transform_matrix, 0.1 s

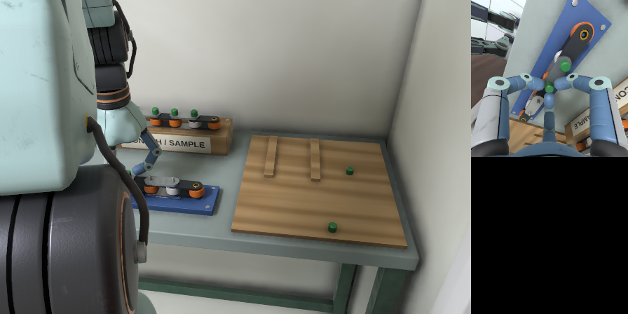R 363 129 895, 0 0 -100, 100 0 0, 19, tips 0 -17 131, 15 8 132, -15 8 132. Base. Camera -169 -153 1326, 81 13 -57, 15 -99 -1
matrix: -0.001 1.000 -0.003 0.363 1.000 0.001 0.003 0.129 0.003 -0.003 -1.000 0.895; gripper: 0.019; thumb: 0.000 -0.017 0.131; index: 0.015 0.008 0.132; middle: -0.015 0.008 0.132
base: 0.000 0.000 0.000

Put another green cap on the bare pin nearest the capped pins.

matrix: 0.000 1.000 -0.003 0.362 1.000 0.000 0.003 0.121 0.003 -0.003 -1.000 0.905; gripper: 0.024; thumb: 0.000 -0.020 0.132; index: 0.017 0.009 0.132; middle: -0.018 0.010 0.133
